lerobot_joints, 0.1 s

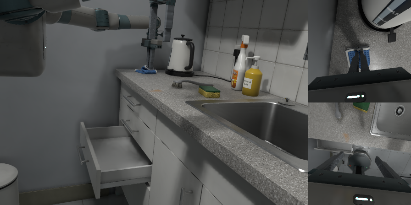R joints 107 8 -83 95 108 -97 90, 518 69 1142, 0 0 -100, 0 -100 0, 128. L joints 83 48 -72 41 78 -94 16, 708 625 946, 0 0 -100, 42 -91 0, 7. Torso joints 706. Camera 137 -838 1168, 38 89 -27, 93 -37 9
{"right_j1.pos": 107.1, "right_j2.pos": 7.9, "right_j3.pos": -83.3, "right_j4.pos": 95.4, "right_j5.pos": 107.7, "right_j6.pos": -97.1, "right_j7.pos": 89.6, "right_grip.pos": 100, "left_j1.pos": 82.6, "left_j2.pos": 48.5, "left_j3.pos": -72.1, "left_j4.pos": 40.8, "left_j5.pos": 77.6, "left_j6.pos": -94.1, "left_j7.pos": 15.9, "left_grip.pos": 5, "t1.pos": 706.3}

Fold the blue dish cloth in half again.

{"right_j1.pos": 107.1, "right_j2.pos": 7.9, "right_j3.pos": -83.3, "right_j4.pos": 95.4, "right_j5.pos": 107.7, "right_j6.pos": -97.1, "right_j7.pos": 89.6, "right_grip.pos": 100, "left_j1.pos": 82.3, "left_j2.pos": 48.6, "left_j3.pos": -72.1, "left_j4.pos": 41.0, "left_j5.pos": 77.6, "left_j6.pos": -93.8, "left_j7.pos": 16.0, "left_grip.pos": 4, "t1.pos": 706.3}
